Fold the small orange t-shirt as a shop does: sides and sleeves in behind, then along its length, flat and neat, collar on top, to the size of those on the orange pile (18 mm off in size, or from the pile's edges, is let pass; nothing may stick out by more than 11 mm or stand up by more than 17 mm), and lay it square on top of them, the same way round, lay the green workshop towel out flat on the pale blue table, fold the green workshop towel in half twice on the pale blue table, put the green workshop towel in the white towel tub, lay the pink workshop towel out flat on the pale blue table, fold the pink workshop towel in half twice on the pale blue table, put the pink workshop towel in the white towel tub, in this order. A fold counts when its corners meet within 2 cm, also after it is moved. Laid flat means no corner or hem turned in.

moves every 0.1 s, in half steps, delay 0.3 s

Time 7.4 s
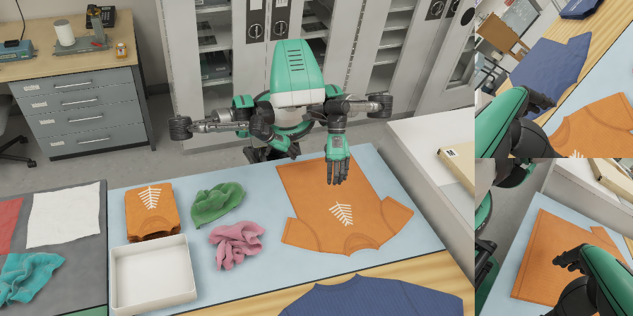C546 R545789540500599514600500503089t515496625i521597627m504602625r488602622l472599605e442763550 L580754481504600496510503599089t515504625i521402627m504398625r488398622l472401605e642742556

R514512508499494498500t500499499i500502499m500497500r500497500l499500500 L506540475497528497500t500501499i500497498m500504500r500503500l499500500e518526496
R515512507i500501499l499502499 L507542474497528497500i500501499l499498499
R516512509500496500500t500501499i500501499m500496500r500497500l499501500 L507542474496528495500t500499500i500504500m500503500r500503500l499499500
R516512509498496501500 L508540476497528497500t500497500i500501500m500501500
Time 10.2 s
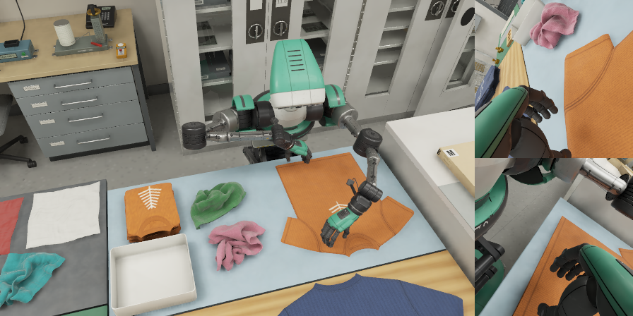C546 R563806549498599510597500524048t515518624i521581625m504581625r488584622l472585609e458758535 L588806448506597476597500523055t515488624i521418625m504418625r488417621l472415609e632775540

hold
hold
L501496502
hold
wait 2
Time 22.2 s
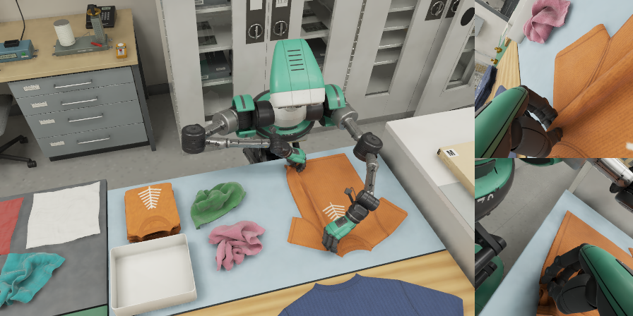C546 R563818549500600509597498524000t515549620i524555625m504556624r487553622l472555609e456763534 L588817448503597475597503523000t516457622i520441624m504442624r488446622l472443609e635782541

Rt507525486i501481491
Ri502480491r501498500 Lr500501500l501501500
hold
Rt507525485m501490496
R500504500r500499499 L504508500
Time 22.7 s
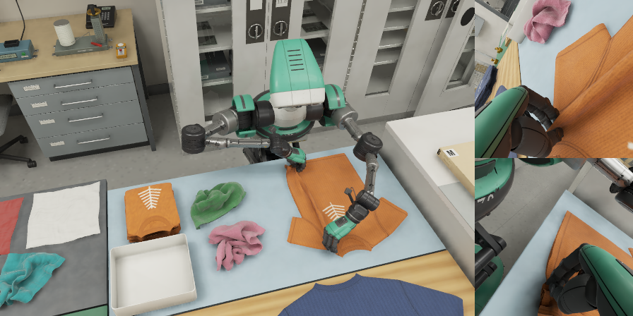C546 R563818550500600509597498524000t512549620i518556625m503557624r487553622l472554609e456763534 L587817447503597474597504523000t517457622i523442625m504442624r488446622l472443609e635782541

R503498501 L506504500
R505492502 L509498501t503469483i497519492m500510496
R507484502r500499500 L510490503
R510478503 L511482502
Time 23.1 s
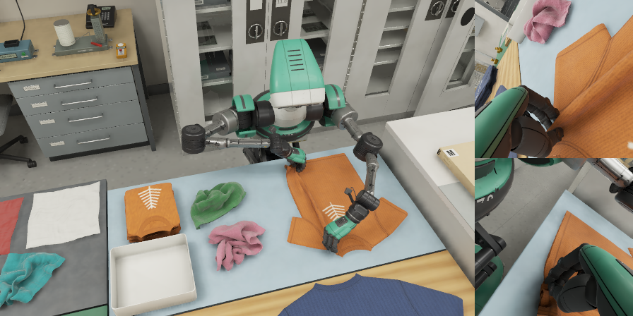C546 R563817549500600510597498524000t514550620i521556625m503557624r488552622l472554609e457763534 L588817448503597475597503523000t517457622i523442625m504442624r488446622l473444609e635782541

R510476503 L510476503i496520491m501511495r500501500l500501500
R510478503 L510476503t503472484i495521491m501510496
R508478504 L510476503
R510476503 L509478501i498522491l500501500
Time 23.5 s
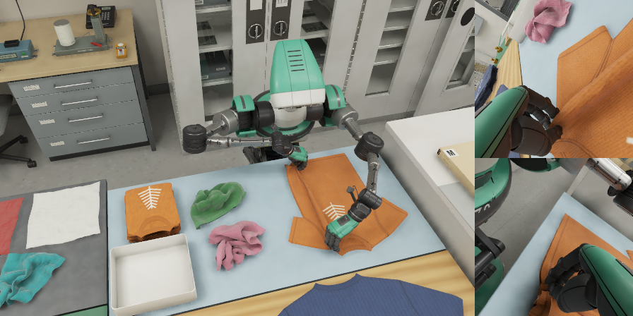C546 R565814550499600510597498524000t514550620i522556625m503557625r488552622l472554609e458761533 L590814448503597475597503524000t517454621i524441625m503443624r488447622l473445609e636780541

R510478503 L507478502r500501500
R507480502 L507480502m502509496
R505482502 L507482502i504523491
R505486502 L507486502t505471483
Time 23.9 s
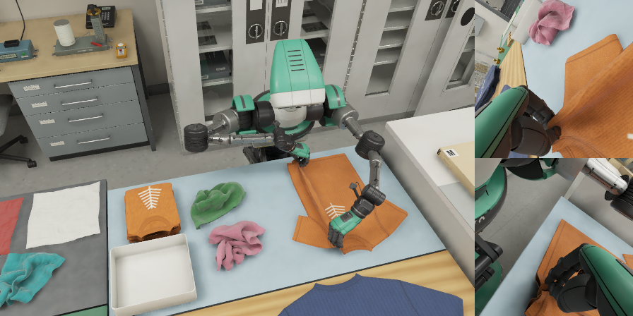C546 R566809550499600509597498524000t514550620i522556625m503557625r488552622l472554609e460759533 L591809448503597475597503523000t515454621i516440625m503445624r488448622l473446609e636778541

R505492502e503488501 L504490500i501524490
R503496501 L503496501m500510495l500501500
hold
Lt502472483r500501500
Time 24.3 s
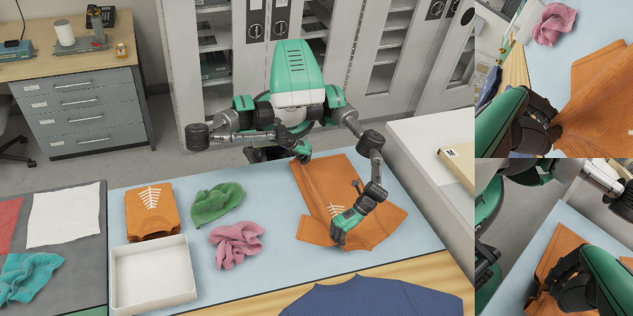C546 R567806550499600510597498524000t514550620i522556625m503557625r488552622l472554609e461758532 L593806448503597475597503524000t518453621i523440626m504444625r488448622l473446609e636777542

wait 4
L498502501
hold
hold
hold
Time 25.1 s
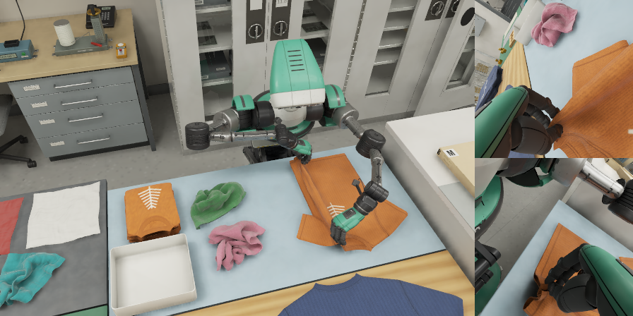C546 R567806550499600510597498524000t514550620i522556625m503557625r488552622l472554609e461757533 L593806449503597475597503524000t519453621i525440626m503446624r488449622l473447609e637777542

R505494502 L505494502
R510488503 L510488505498500501500
R515482505 L515482505
R519478506 L519478506496500500500
R522472509 L522472507495500498500
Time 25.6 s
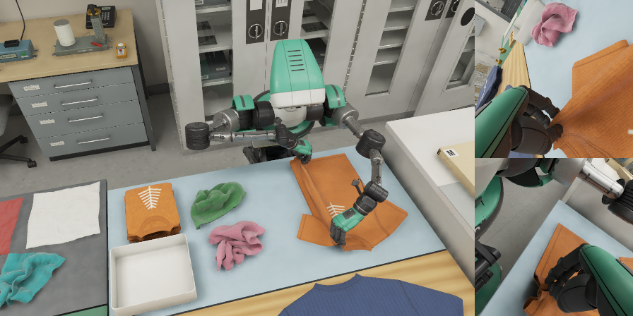C546 R568805551499600510597498524000t514550620i522556625m503557625r488552622l472554609e462756532 L593806449503597475597503524000t519453621i525440626m503446624r488449622l473447609e637777542

R524470508 L527468509495500498500
R527470509 L527468509495500498500
R526468507 L529468509495500498500
R526468507 L526470507495500498500e519482512
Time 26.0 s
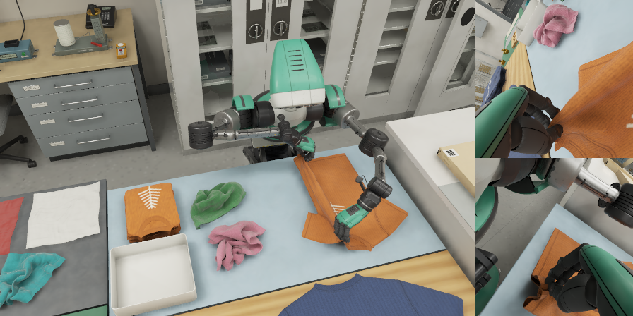C546 R572801552499600510597498524000t514550620i522556625m503557625r488552622l472554609e466753531 L597801450504596472597503524000t519453621i525440626m503446624r488449622l473447609e641776544

R526468507 L526468507495500498500
R527470509 L525468510495500498500
R527470509 L527470509
R526468507e530476502 L528470507496500500500
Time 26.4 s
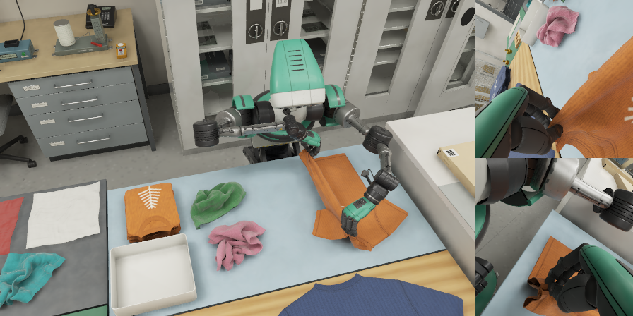C546 R577795553499600510597499524000t514550620i522556625m503557625r488552622l472554609e472749529 L603795451506595469597502524000t519453621i525440626m503446624r488449622l473447609e645773546

R526468507501500502500 L526468507495500498500
R527468509 L527468509495500498500
R527468509 L525468510495500498500
R526468507 L527470509495500498500
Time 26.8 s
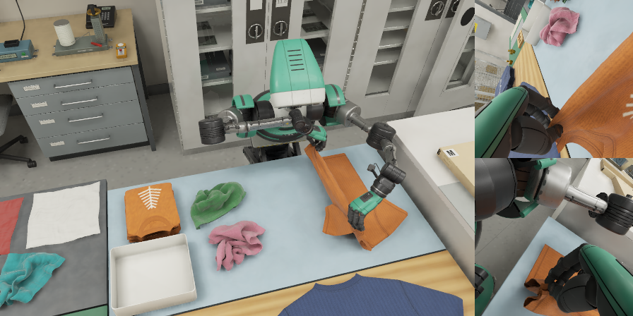C546 R583789554499600510597499524000t514550620i522556625m503557625r488552622l472554609e478745529 L608789452506594465597502523000t519453621i525440626m503446624r488449622l473447609e648771548

R526470507 L526468507495500498500
R526470507 L526468507495500498500
R524468508 L527468509495498498500
R524470508e526480507 L524472508495498498500
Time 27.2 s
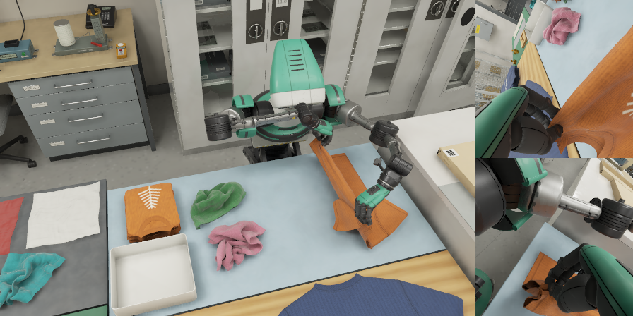C546 R588782556498600510597499524000t514550620i522556625m503557625r488552622l472554609e484742529 L613783454508592462597501523000t519453621i525440626m503446624r488449622l473447609e651769550

R522474509 L522474507
R517480506 L517478506497500499500
R512484504 L514484503497500499500
L507492502
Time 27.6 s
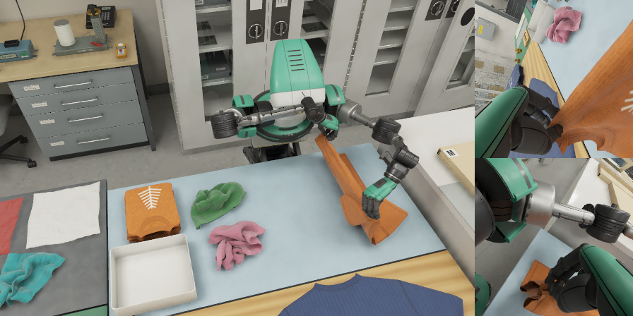C546 R593777557498600510597499524000t514550620i522556625m503557625r488552622l472554609e489738530 L618777455510591459597501524000t519453621i525440626m503446624r488449622l473447609e653767552

hold
hold
hold
hold
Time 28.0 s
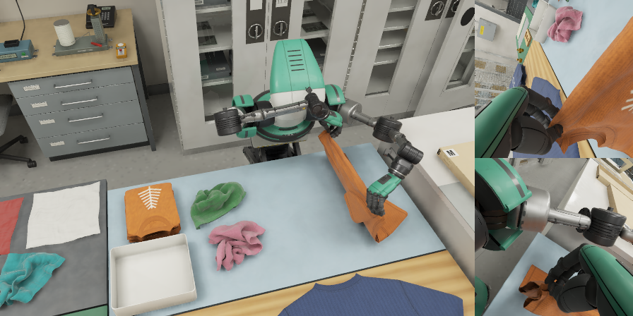C546 R595774558498600510597499524000t514550620i522556625m503557625r488552622l472554609e491737530 L621774456510590458597500524000t519453621i525440626m503446624r488449622l473447609e654766552

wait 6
R498502501 L497502499
R496508500 L496508500
R493514498501500502500 L493514498
R492518496 L490516497
R490522497 L488518496
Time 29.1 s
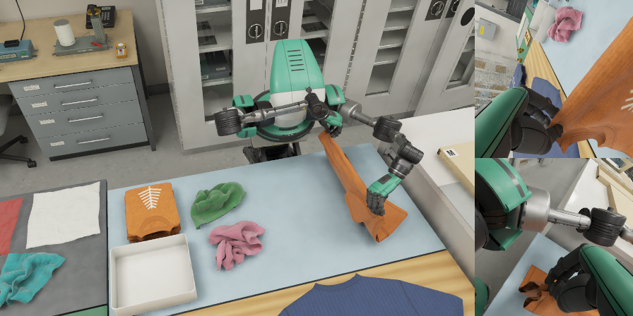C546 R595774558498600510597499524000t514550620i522556625m503557625r488552622l472554609e491738530 L621775456510590458597501524000t519453621i525440626m503446624r488449622l473447609e654767552

R488524496 L485522495
R486522497 L485522495502500499500
R485522495 L483522495e497502497
R483520495 L483520495
